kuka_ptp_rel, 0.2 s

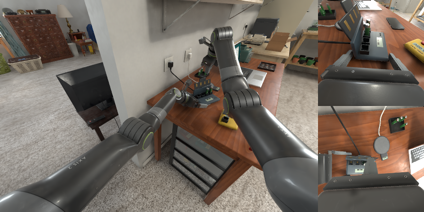R joints 77 24 50 12 -102 -38, 774 -324 170, 43 -12 -90, 52 -78 35, 0. L joints 75 -20 20 52 -41 123, 702 -279 18, 36 -82 -44, -92 -40 0, 110. Torso joints 465. Camera 142 -8 447, 77 -5 -63, -6 -100 0

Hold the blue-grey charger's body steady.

L: PTP_REL {A1 0.10, A2 0.01, A3 -0.15, A4 0.06, A5 0.03, A6 -0.02}
L: GRIP(106.3)
